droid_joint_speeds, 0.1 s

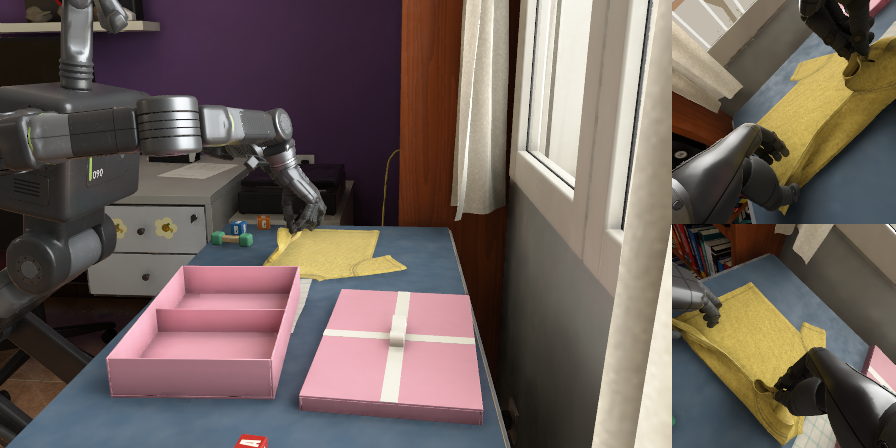R joints 106 8 -99 89 -98 71 -111, 483 86 99, -33 -1 -95, 91 27 -32, 0, tips 14 43 124, 22 52 126, 2 49 124, -12 47 122, -27 49 109. L joints 41 68 -40 129 45 -69 47, 451 274 45, 2 0 -100, -99 13 -2, 41, tips 15 -18 125, 21 -74 126, 4 -75 126, -13 -76 122, -28 -79 109. Torso joints 184. Base. Camera 853 -1152 469, -21 94 -28, 98 21 -1

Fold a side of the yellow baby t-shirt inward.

[0.00, 0.00, 0.00, 0.00, 0.00, 0.00, 0.00, 1.00, 0.000, 0.000, 0.000, 0.000, 0.000, 0.000, 0.000, 0.000, 0.000, 0.000, 0.000, 0.000, 0.000, 0.000, 0.000, -0.01, 0.07, 0.03, 0.06, 0.04, 0.00, 0.02, 0.67, 0.000, -0.011, 0.000, 0.000, 0.025, 0.000, 0.000, 0.018, 0.000, 0.000, 0.016, 0.000, 0.000, 0.000, 0.000, 0.000, 0.000, 0.000, 0.00]
